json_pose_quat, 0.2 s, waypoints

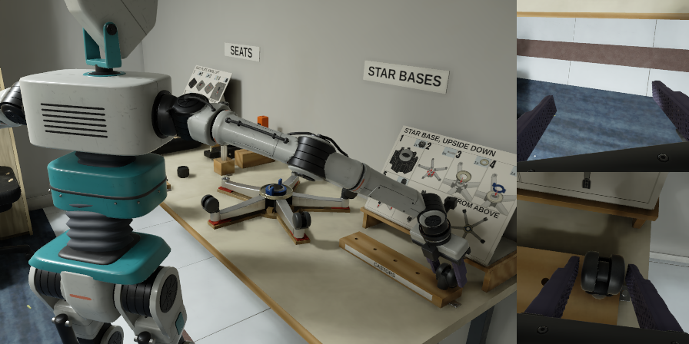R 167 -889 59, 40 -35 -85, -65 -76 1, 62. L 399 279 170, 40 4 -92, -41 -89 -22, 128. Base. Camera -875 -651 692, 90 24 -35, 26 -97 1
{"right": {"position": [0.167, -0.889, 0.059], "rotation": [0.098, 0.903, -0.331, 0.255], "gripper": 0.062}, "left": {"position": [0.399, 0.279, 0.170], "rotation": [0.067, -0.952, 0.227, -0.193], "gripper": 0.128}, "base": [0.000, 0.000, 0.000]}

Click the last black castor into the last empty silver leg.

{"right": {"position": [0.167, -0.889, 0.053], "rotation": [0.095, 0.903, -0.333, 0.253], "gripper": 0.019}, "left": {"position": [0.399, 0.279, 0.171]}}
